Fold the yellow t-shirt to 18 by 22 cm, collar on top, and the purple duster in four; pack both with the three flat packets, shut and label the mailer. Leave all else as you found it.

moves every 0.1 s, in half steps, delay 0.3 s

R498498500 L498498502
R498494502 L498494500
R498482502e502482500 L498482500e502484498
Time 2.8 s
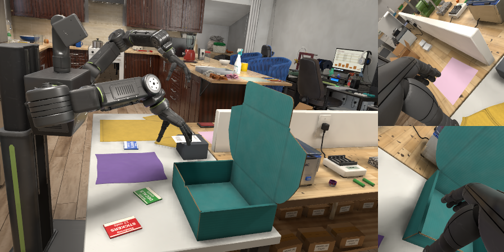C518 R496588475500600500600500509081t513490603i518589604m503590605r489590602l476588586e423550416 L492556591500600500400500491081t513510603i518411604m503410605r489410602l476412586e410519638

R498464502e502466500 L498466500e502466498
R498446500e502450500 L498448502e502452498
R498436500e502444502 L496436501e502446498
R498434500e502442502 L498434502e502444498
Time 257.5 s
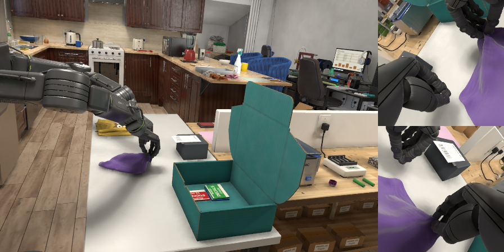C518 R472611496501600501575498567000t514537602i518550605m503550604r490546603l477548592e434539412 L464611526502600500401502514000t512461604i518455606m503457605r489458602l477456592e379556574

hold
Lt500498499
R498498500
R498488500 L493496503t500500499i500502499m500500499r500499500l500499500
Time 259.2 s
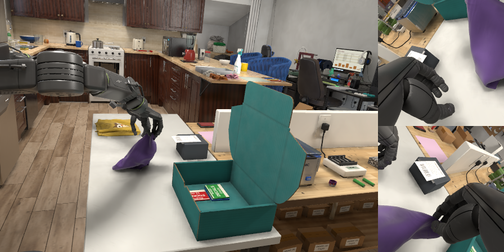C518 R474590496508600503574492567000t514537602i518550605m503550604r490546603l477548592e432528409 L457606534501600500401501514020t513477604i518444605m503445605r489444602l477442592e372554581

R504434501501500494500 L478482522t500507500i500493500m500494500r500494500l500493500
R504436499501500494500 L478482522t500502500i500498500m500498500r500498500l500498500
R502438498501498494500 L480484521500500502500t500506500i500494500m500494500r500494500l500494500
R502446498501500494500 L480486519t500502500i500499500m500498500r500498500l500499500
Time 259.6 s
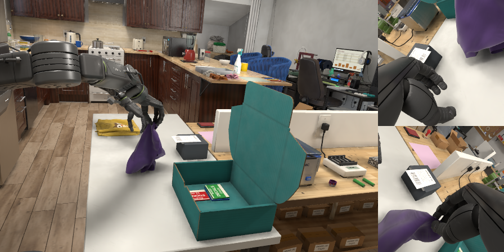C518 R475578496512599504574488566000t514537602i518550605m503550604r490546603l477548592e431522407 L453603538501600500401501514030t513482604i518439605m503439605r489439602l477437592e367552584

R502456498501500494500e494480501 L485490514t500505500i500496500m500496500r500495500l500496500
R500466500 L488492510
R498478500
hold
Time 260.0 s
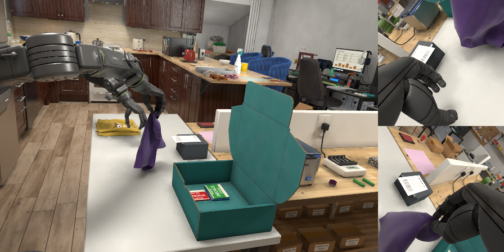C518 R476569496515599505573486567000t514537602i518550605m503550604r490546603l477548592e429519406 L450601541500600500401500514039t513486604i518435605m503434605r489434602l477432592e364551587

hold
L498498500
R498500498
hold
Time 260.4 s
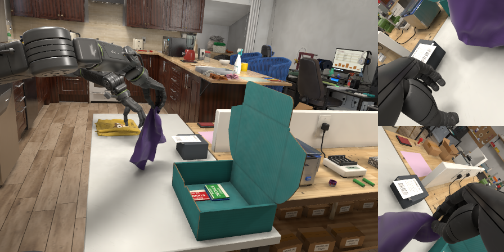C518 R476565496516599505573485567000t514537602i518550605m503550604r490546603l477548592e429517406 L449600542500600499401500514045t512489604i518432605m503432605r489431602l477430592e363550587

hold
hold
hold
R498500498
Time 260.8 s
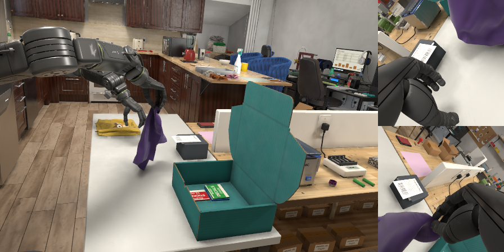C518 R476565496517599505573485567000t514537602i518550605m503550604r490546603l477548592e429517406 L449600543500600499401500514045t512489604i518432605m503432605r489431602l477430592e363550587

hold
hold
R498498498
hold
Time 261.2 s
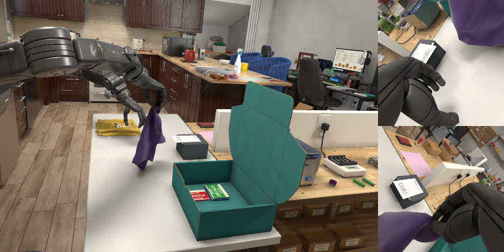C518 R477565496516599505573485567000t514537602i518550605m503550604r490546603l477548592e429517406 L449600543500600500401500514045t512489604i518432605m503432605r489431602l477430592e363550587

hold
hold
hold
hold
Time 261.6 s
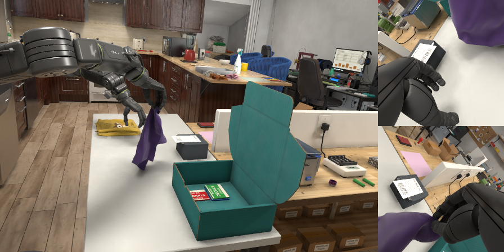C518 R477565496516599505573485567000t514537602i518550605m503550604r490546603l477548592e429517406 L449600543500600500401500514045t512489604i518432605m503432605r489431602l477430592e363550587

hold
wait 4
R519488497502500498500 L493492517t500499500i500501500m500501500r500501500
R543478498503502496500 L487486538t500496500i500503500m500503500r500503500l500502500
R568470496503504493500 L478480563i500502500m500501500r500505500l500504500
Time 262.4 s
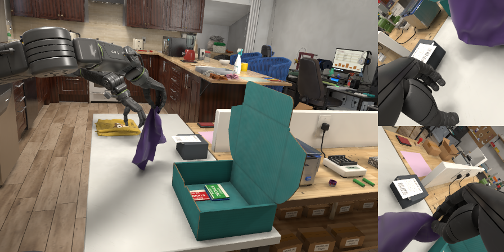C518 R477565496516599505573485567000t514537602i518550605m503550604r490546603l477548592e429517406 L449600543500600500401500514045t512489604i518432605m503432605r489431602l477430592e363550587

R578468498504506491500 L473476580t501490499i500504499m500502499r500506500l500506500
R571474499504506489500 L472476584t500496500i500504500m500505500l500503500e449484523
R553482500504508489500 L473478576i500502500m500502500r500503500l500503500e456484518
R522498502504506491500 L478486563t500493499i500505500m500503500e465486514
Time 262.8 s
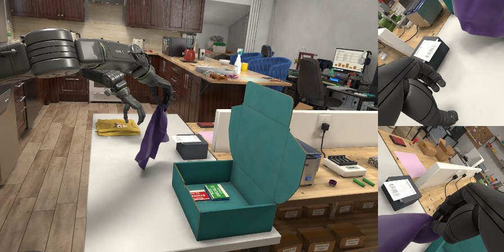C518 R484562496519598506573482565000t514537602i518550605m503550604r490546603l477548592e429518408 L447598549500600500401500514039t513486604i518434605m503434605r489435602l477433592e359550589

R493516503503506494500e501500506 L483492550t500500501i500502500m500502500
R462542509t501512495 L484496540502500500500t500494499i500504499
R441560513502504498500 L488498532t500503501i500499500
R425574519502504500500m501496499 L489498526i500499500
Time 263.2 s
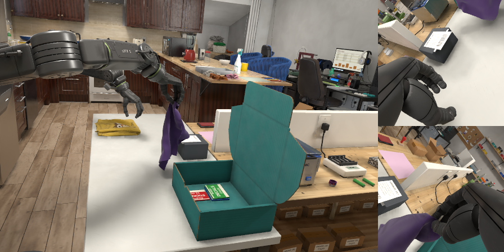C518 R492560496524597507575477562000t514537602i518550605m503550604r490546603l477548592e430519411 L443595562500600499401500514029t513480604i518439605m503437605r489438602l477436592e351547593

R419580519502504500500l500499500 L492498523
R421578518502504502500t501513494i499489496r500499499 L492498519
R427572519499502504500e508524514 L493500515
R432568518499500506500e508524522 L493498513
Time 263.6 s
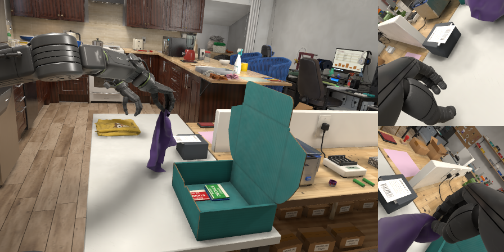C518 R483570499525597507576476560000t514537602i518550605m504550604r490546603l477548592e430520410 L442595567500600500401500514029t513481605i518439605m503439605r489438602l477437592e347546594

R434568518499500506500m500496498r500499500e508526524 L494498511
R434568518499500506500 L494498511
R434568518499500506500 L496498509
R434566518499500506500 L496498509
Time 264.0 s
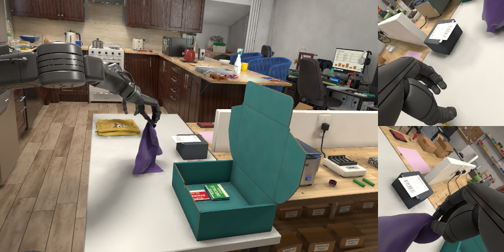C518 R472582502523597507577477559000t514537602i518550605m504549605r490545602l477547592e432525412 L441595570500600500401500514030t513482605i518439605m503439605r489438602l477437592e346547594

R434566518499500506500 L497498507
R431566520499500506500 L495498507
R434566518499500506500e505538540 L495498507
R431566520499498508500e502536541 L495498505
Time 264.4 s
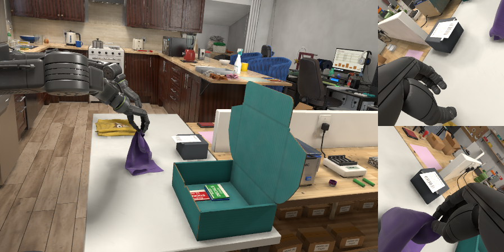C518 R461594506520598506578480559000t514537602i518550605m504549604r490545602l477547592e433530416 L440595572500600500401500514030t513482605i518439605m503439605r489438602l477437592e345547594

R431564520499498508500 L497498506
R431564520497500507500 L497500506
R429562519497500507500 L497498506
R429560519499500508500 L495498505
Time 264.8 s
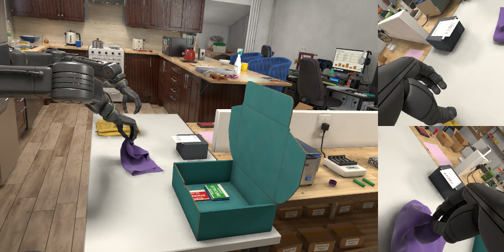C518 R448606510516599505579484560000t514537602i518550605m504549604r490545602l477547592e434538423 L440595574500600500401500514030t513482605i518439605m503439605r489438602l477437592e344546595

R429560519499500508500e494540542 L495498505
R434554518499500506500
R440548517499500506500 L497498504
R453538513
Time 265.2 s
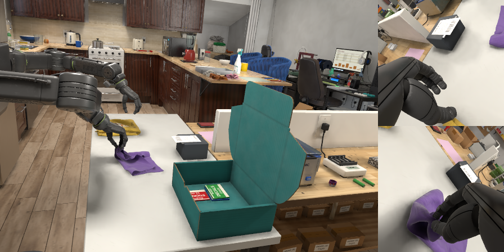C518 R438615513512599504579488560000t514537602i518550605m504549604r490545602l477547592e434544428 L439595575500600500401500514030t513482605i518439605m503439605r489438602l477437592e343546595

R464530507499500504500
R477516504
hold
hold
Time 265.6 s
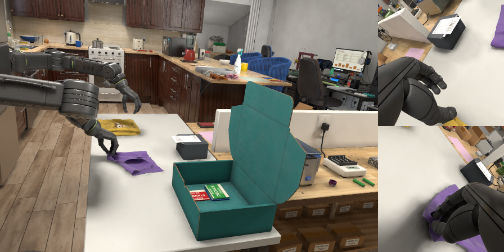C518 R429623516509600503579491560000t514537602i518550605m504549604r490545602l477547592e432551436 L439595576500600500401500514030t513482605i518439605m503439605r489438602l477437592e343546595

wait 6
Rt500511496i499490497m500497499
Rt500503499i499494498m500499500r500503500l500503500
Rt499492502i499501500m500503501r500508500l499508500
Rt499488502i500504500m500504501r500508500l499508500
Rt498488502m500505500r500506500l500506500
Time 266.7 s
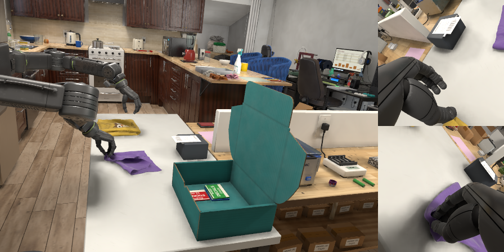C518 R427624516508600503579492560000t514537602i518550605m504549605r490545602l477547592e432552436 L439595576500600500401500514030t513482605i518439605m503439605r489438602l477437592e343547595

Rt499493501i500503500m500503500r500503500
Rm500501500
hold
Rt500497500i500503500m500503500r500503500l500504500
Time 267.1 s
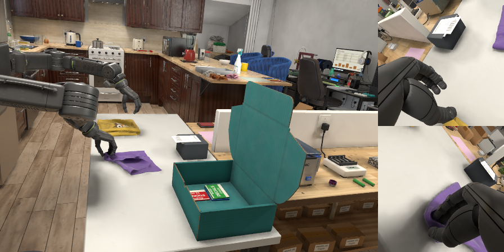C518 R427624516508600503579492560015t513526604i518553605m504553605r490553602l476555592e432552436 L439595576500600500401500514030t513482605i518439605m503439605r489438602l477437592e343547595

hold
Rt500498500
hold
Rt500498500i500502500m500502500r500503500l500502500
R498496498
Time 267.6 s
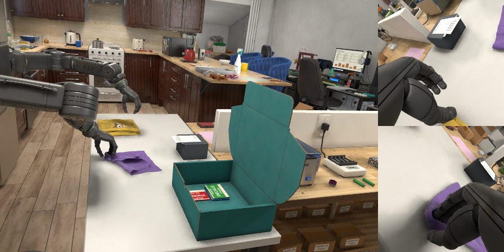C518 R427624516508600503579492560022t512522605i518556605m504557605r489557602l476559592e432552436 L439595576500600500401500514030t513482605i518439605m503439605r489438602l477437592e343547595

R498490498t500497500i500503500m500503500r500503500l500502500
R498484498m500502500
R498484498
hold
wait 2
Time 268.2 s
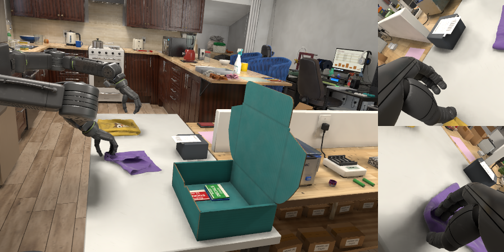C518 R427623516508600503579492560027t512520605i518559605m504560605r489560602l476561592e432551436 L439595576500600500401500514030t513482605i518439605m503439605r489438602l477437592e343547595

hold
hold
R501480494499500504500 L506498481500498500500m500501500r500501500l500501500
R506460491497500507500 L513500464500496500500t500499500i500501500
R513446486496500511500e508454477 L523504443500492500500m500501500l500501500
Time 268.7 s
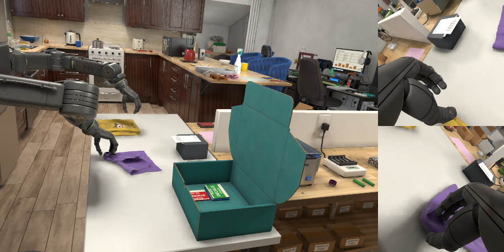C518 R427622516508600503579492560028t512519605i518560605m504560605r489560602l476561592e432550436 L439595576500600500401500514030t513482605i518439605m503439605r489438602l477437592e343547595

R520448481495498513500 L530510428500490500500e547504487
R528462479498498512500 L533514421500490498500
R537476474499496506500 L536514419500490498500
R546490472500496502500 L535518421500492498500
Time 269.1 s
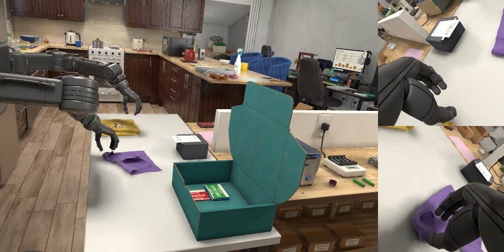C518 R429616514503600501580497560028t512519605i518560605m504560605r489560602l476561592e433545433 L442596569500600500401500510028t513481605i517440605m503440605r489439602l477438592e348548594

R556496472500496500500 L535520423500494498500
R568498472500496500500 L532524425500494498500
R579498470500496500500 L532526427500494498500
R589498470502494498500 L532528429500494498500
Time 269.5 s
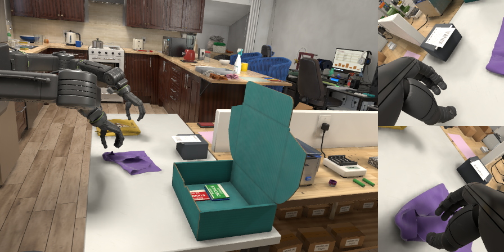C518 R435613511500600500579500562028t512519605i518560605m504560605r489560602l476561592e434542428 L448599558500600500400500505028t513481605i517440605m503440605r489439602l477438592e355548591

R598498467e501496464 L531530431500494498500
R608500465502496498500e500490469 L529534434500492500500
R616498465500496498500 L528534438500492498500
R618498467500496498500 L524534446
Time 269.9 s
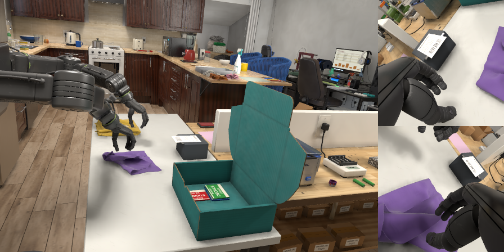C518 R448613507500600500577500564028t512519605i518560605m504560605r489560602l476561592e434541421 L453603546501600500400501502028t513481605i517440605m503440605r489439602l477438592e364551587

R611496470500496498500 L521532455500496498500
R592498475 L517526465500496498500
R569498480502498498500 L511520474
R541498487 L505512485
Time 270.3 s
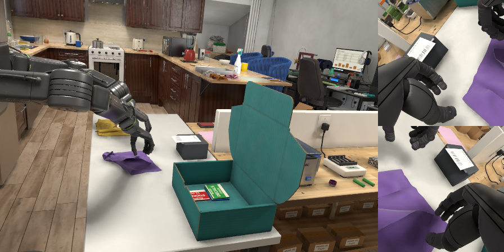C518 R467613502500600501575499566028t512519605i518560605m504560605r489560602l476561592e434540417 L458609537501600500400501498028t513481605i517440605m503440605r489439602l477438592e372555581

R520498493
hold
hold
hold
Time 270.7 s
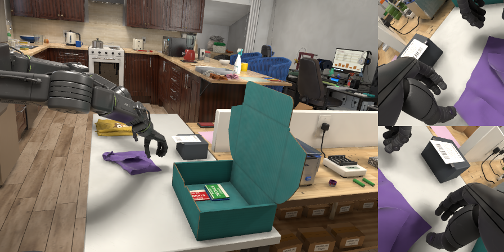C518 R478613499501600501574499567028t512519605i518560605m504560605r489560602l476561592e434541417 L460613533502600500400502497028t513481605i517440605m503440605r489439602l477438592e375558577

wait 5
R496504499 L498504498m500501500r500501500l500501500
R496510501500504500500 L497508493t500499500i500501500r500502500l500502500
R494518501500506500500 L494516489t500495499
R491524502500508500500e501510514 L493522484t500499499m500502500e508508491
R491528502500510498500 L493528482t500496499m500501500
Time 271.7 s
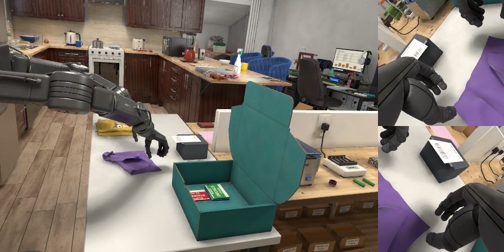C518 R478613499501600502574498567028t512519605i518560605m504560605r489560602l476561592e434541417 L460613533502600500400502497028t513481605i517440605m503440605r489440602l477438592e376558577

R491530502500510498500 L493528482t500492498i500504499m500502499r500501500l500501500
R493530503500510500500 L494530487t500501500i500499500m500500501
R494532501500510500500 L496530489t500497500i500502500m500502500r500501500l500502500
R496530501500510500500 L497530493498500498500t500504502i500500501m500501501r500501500
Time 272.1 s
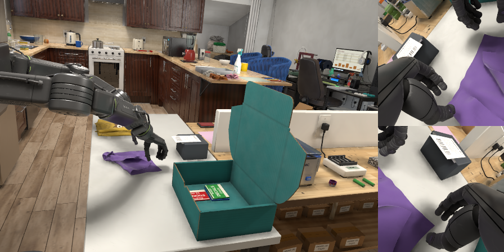C518 R478617499501600501577498564028t512519605i518560605m504560605r489560602l476561592e434543418 L460616531502600501400502497024t513478604i517441605m503442605r489441602l477440592e376559576

R496532499 L497532495t500497500i500501500m500501499
R498532500 L496532497t500503501m500500499
R498530500 L498530498m500499500
R496526499500502500500 L498526498m500500501
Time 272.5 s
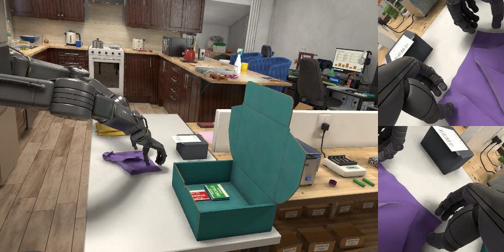C518 R477622499501600501581498559028t512519605i518560605m504560605r489560602l476561592e434546420 L459621529502600500400502497019t513475604i517443605m503443605r489442602l476441592e377562575

R498518498 L498518500
Li500500501
hold
hold
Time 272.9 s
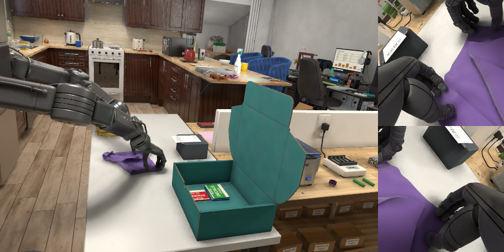C518 R477627500501600501582498558028t512519605i518560605m504560605r489560602l476561592e434550421 L459627529503600500400503497022t513477605i517443605m503443605r489443602l476442592e376565574

hold
Rt501501500i500498500m500498500r500498500l500499500 Lt499500500i500502500m500501500r500501500l500501500
Rt501507499i500497500r500495500l500495500
Rt502515496i500493498m500497499r500495500 Li500502499m500502499r500501500
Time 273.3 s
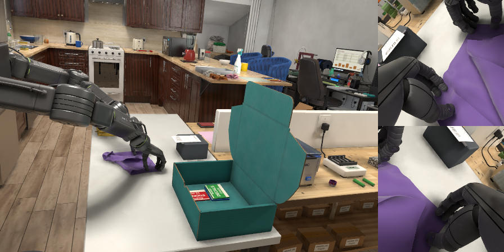C518 R477628499501600501582498557028t512520604i518560605m504560605r489560602l476561592e434551422 L459627529503600500400503497021t513477605i517443606m503443606r489443602l476442592e376566574

Rt502521494i500490498m500495499r500496500
R498506500r500497500l501498500
Rt500506499i500496500l501498500
Rt499497502i500500501r500497500l500497500
Rt499495503r500497500l500496500 Li500499501m500500501
